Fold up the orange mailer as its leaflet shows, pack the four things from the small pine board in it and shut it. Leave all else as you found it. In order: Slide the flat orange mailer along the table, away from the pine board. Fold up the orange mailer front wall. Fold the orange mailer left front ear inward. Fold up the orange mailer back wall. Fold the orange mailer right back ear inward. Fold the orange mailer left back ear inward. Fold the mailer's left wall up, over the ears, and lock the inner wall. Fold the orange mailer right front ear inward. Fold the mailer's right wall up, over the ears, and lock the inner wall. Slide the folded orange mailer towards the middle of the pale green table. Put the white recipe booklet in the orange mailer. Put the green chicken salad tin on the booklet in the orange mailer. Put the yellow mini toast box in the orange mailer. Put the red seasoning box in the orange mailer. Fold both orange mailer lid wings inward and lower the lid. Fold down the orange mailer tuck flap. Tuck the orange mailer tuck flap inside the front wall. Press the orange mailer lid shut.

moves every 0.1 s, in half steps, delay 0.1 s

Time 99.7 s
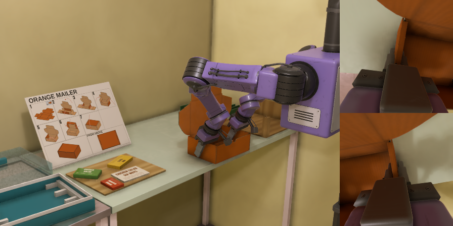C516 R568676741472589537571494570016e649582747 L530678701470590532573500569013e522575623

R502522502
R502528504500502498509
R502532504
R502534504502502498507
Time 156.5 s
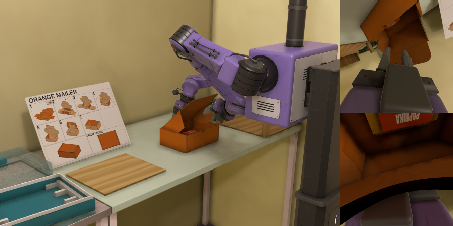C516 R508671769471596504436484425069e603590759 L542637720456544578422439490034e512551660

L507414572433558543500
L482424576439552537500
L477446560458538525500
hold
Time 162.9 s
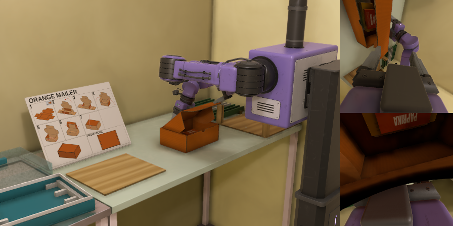C516 R508671769471596503436483425069e603590759 L543617734449555567460417538082e501577653

L465528533453502445500
L467542531461502453500
L474548525473500469500
L488550512490500486500
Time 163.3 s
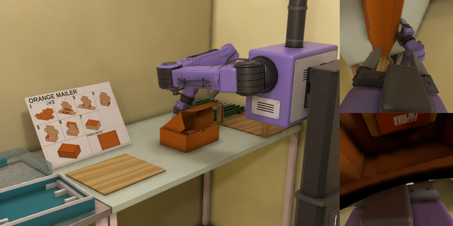C516 R508671769471596503436483425069e603590759 L537619740469581549440443556082e500584650

L504554498502500502500
L512556490510500512500
L510556490514500516500
L504560496514500516500
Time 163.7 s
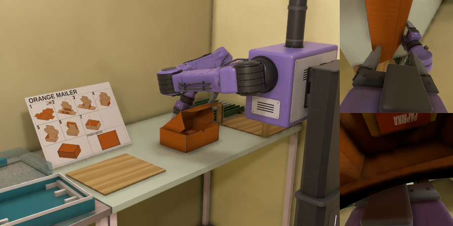C516 R508671769471596503436483425069e603590759 L536626741472584546438448558082e500588650

L494560504516500518500e504534492
L484560514518500520500e506538492
L474552525520500524500
L465542533523500526500
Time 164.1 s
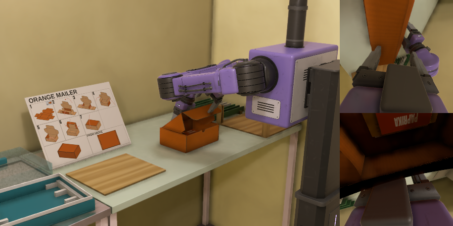C516 R509671769471595504436483425069e603590759 L536635741465578552442438554082e500593648

L465530533520500522500
L472518525514502516500
hold
hold
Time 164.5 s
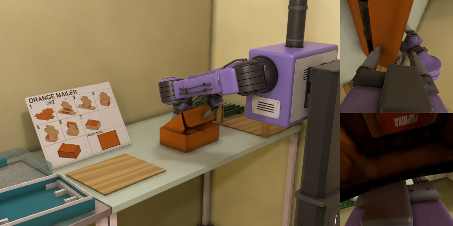C516 R509671769471596503436483425069e603590759 L532640745457568560450427547082e501596648

hold
hold
L500508502498498498487
L504518498494496496474
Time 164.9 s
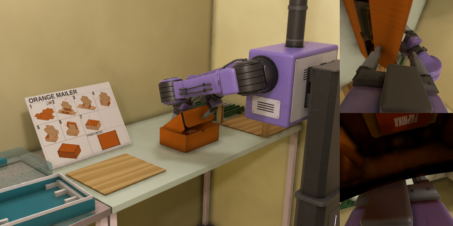C516 R509671769471596503436483425069e603590759 L531641745457567561451426546082e501597648

L506526498490496494500
L508530496488496492487
L510530496488496492500
L512530494490496492497
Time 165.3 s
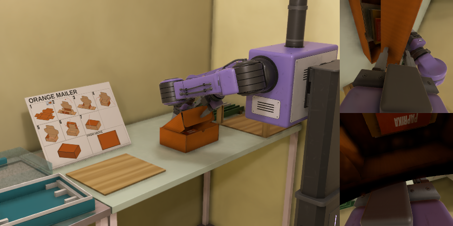C516 R509671769471596503436483425069e603590759 L532644745457570557448429548043e502597649

L512528494494498496500
L510530492500500500497
L510530494502500504500
L510530494504500504500
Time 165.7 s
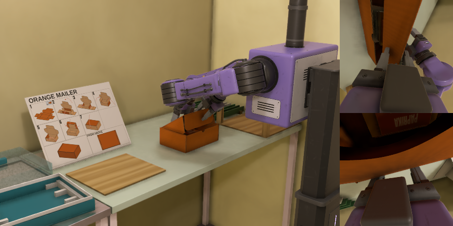C516 R509671769470595504436483425069e603590759 L534648743458573554446432550039e503598650

L508530494502500504500e508520500
L508530494500500500505
L510526492488500488500
L512520490475500472506
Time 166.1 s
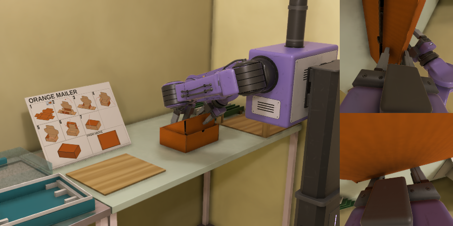C516 R509671769470595504436483425069e603590759 L536652742457571555447430549043e504601650

L514516488465500461500
L516514486463502457500
L516522486467502463500
L514528488475502472500
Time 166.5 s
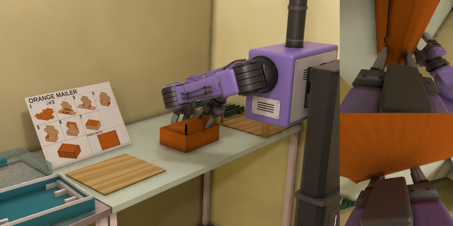C516 R509671769470595503436483425069e603590759 L537655741466582546440443556050e504602649

L512536490486500482500
L508538492
L506534496
L504528498498500498500e508520496
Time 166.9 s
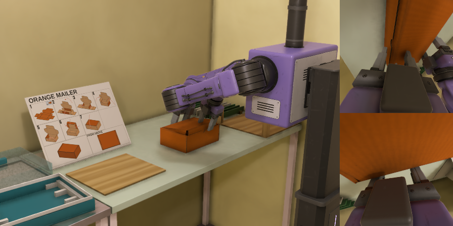C516 R509672769470595504436483425069e603590759 L539659739479591535433460563050e505604649

L502524498498500498500
L502520500498500498500
hold
L502510500
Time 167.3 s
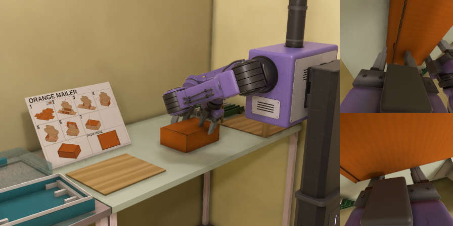C516 R509672769470595504436483425069e603590759 L539663738480592534433461563050e506606649

hold
hold
R498464504 L504468490498500498509
R500428508 L504436478498500498515
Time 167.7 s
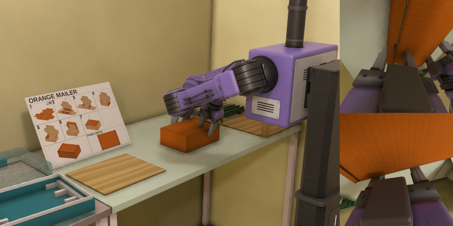C516 R509672769470595504436483425069e603590759 L539664738480592534432462563050e506607649

R512394512 L489414456
R534386511500500500504 L471416435500500500505
R560396519 L452430417e446466423
R583414532 L442440407500500500505
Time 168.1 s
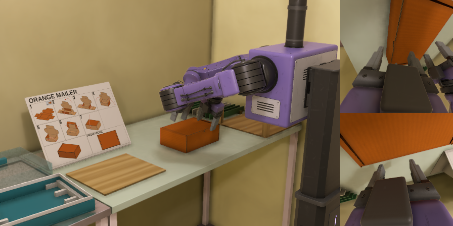C516 R509662770470595504436483425070e607583763 L539656735481592534432463563070e502601646

R599430544 L436446405
R607440552500500498504 L434450403500500500505
R611446556 L434450403
R611446556500500498503 L436452407
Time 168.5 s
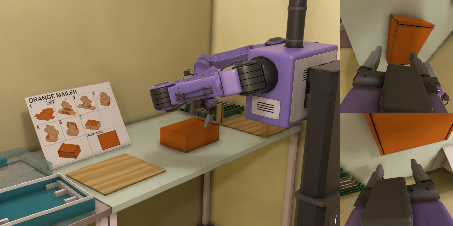C516 R523647775470595504436483425077e621576770 L530646720481592534432462563080e494597631

R613448556 L453464429
R607450552
R581464540 L488492480
R551480525 L496498494
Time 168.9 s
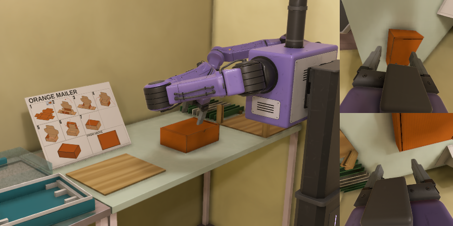C516 R537640783470595505436483425080e637571774 L522640709481592535432462563080e490592617

hold
hold
hold
hold
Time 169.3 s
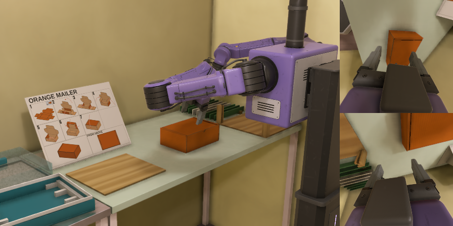C516 R545637787470595504436483425080e643570774 L521639708481592534432462563080e490592616

hold
hold
hold
hold
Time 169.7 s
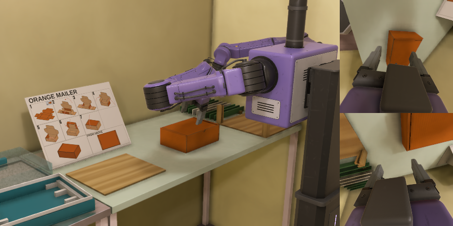C516 R545637787471596504436484425080e643570774 L521639708481592534432462563080e490592616

hold
hold
hold
hold
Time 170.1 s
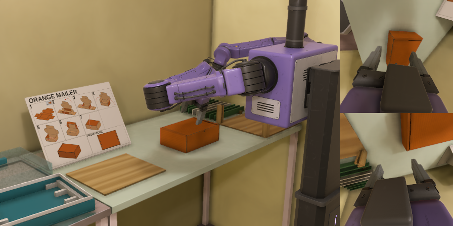C516 R545637787471596504436484425080e643570774 L521640708481592534432462563080e490592616

hold
hold
hold
hold
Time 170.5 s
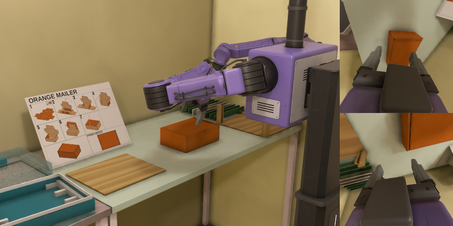C516 R545637787471596504436484425080e643570774 L521640708481592534432462563080e490592616

hold
hold
hold
hold
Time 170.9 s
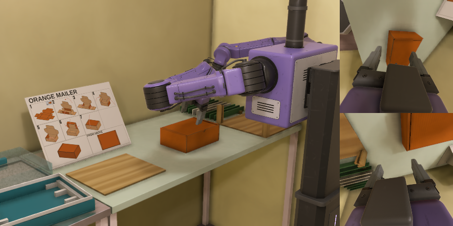C516 R545637787471596504436484425080e643570774 L521640708481592534432462563080e490592616

done
